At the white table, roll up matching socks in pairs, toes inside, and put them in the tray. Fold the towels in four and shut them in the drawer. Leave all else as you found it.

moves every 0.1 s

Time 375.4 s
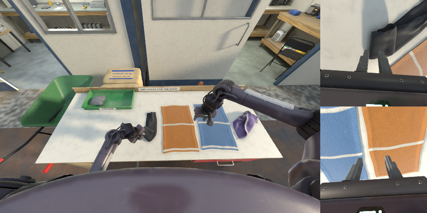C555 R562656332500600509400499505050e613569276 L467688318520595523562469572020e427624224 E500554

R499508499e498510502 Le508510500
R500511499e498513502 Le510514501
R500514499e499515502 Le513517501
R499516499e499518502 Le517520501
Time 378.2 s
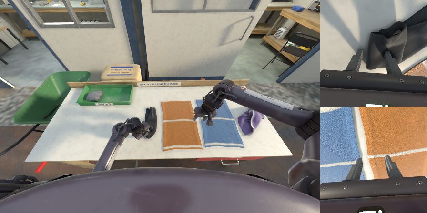C555 R562656332500600509400499504050e613569276 L472686320513598516563479575048e432625232 E500554

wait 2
R499499499
L499500499500500500488
L500500500500501499500
L501500500501501498500
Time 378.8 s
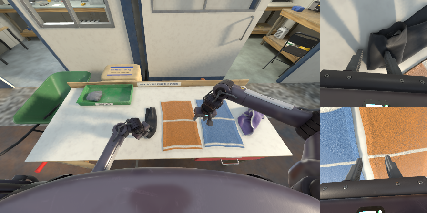C555 R562656332500600509400499505050e613569277 L472686321514598516564478574048e432625233 E500554

L501500501502500498500
L500500501503500498500
L500500500
hold
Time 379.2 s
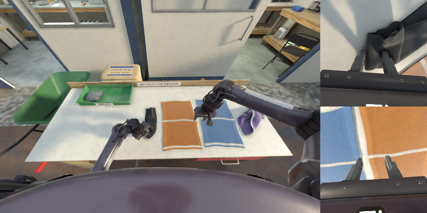C555 R562656332500600509400499504050e613569277 L473686321517597519563474573036e429625232 E500554

hold
hold
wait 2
L500500500502500498489
L500500501504500496500
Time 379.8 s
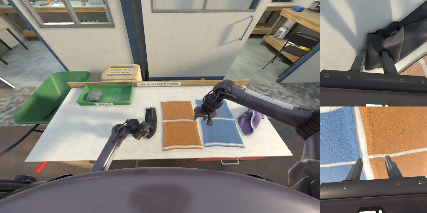C555 R562656332500600509400499504050e613569276 L473686321518596521563472573036e428625231 E500554

L500500501505500496500
L501500501504500496500
hold
L499500500501500499500
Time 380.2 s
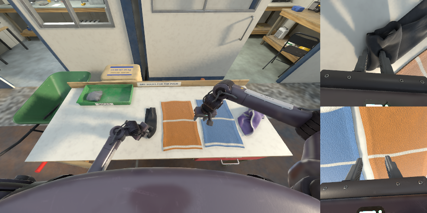C555 R562656332500600509400499505050e613569277 L474686322523594525561466571025e426624230 E500554

hold
hold
hold
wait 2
L500501500502500498490
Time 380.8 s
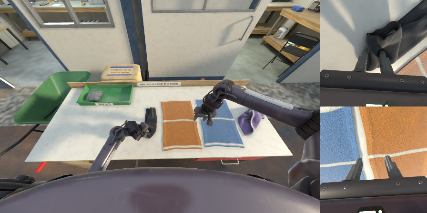C555 R562656332500600509400499505050e613569277 L474686322523594526561465571025e425624229 E500554

L500501500505500496490
L500501500506500496490
L501501500505499496500
L501502500503499497500
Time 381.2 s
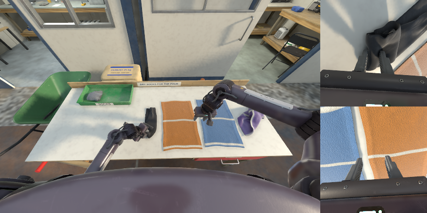C555 R562656333500600509400499505050e613569277 L474686323528590533559457568025e421623227 E500554

hold
hold
hold
hold
hold
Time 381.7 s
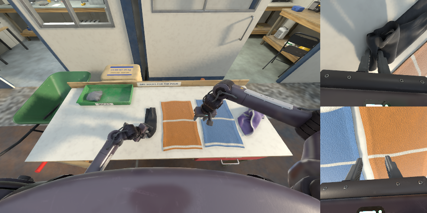C555 R562656332500600509400499504050e613569277 L474686323529590534558456568015e421622226 E500554

hold
L500500500500500500492
L500500500500500500492
L500500499500500500492
hold
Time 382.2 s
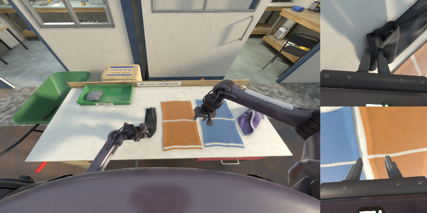C555 R562656332500600509400499505050e613569277 L474686323529590534558456568009e420622226 E500554

L499501499500500500495
hold
hold
hold
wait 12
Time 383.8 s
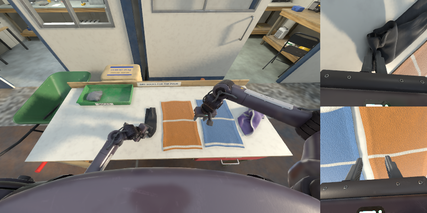C555 R562656332500600509400499504050e613569277 L474686323529590534558456568006e420622226 E500554

Le506503500
Le518505494
L500500499e529505489
L500500499500500500500e534504488
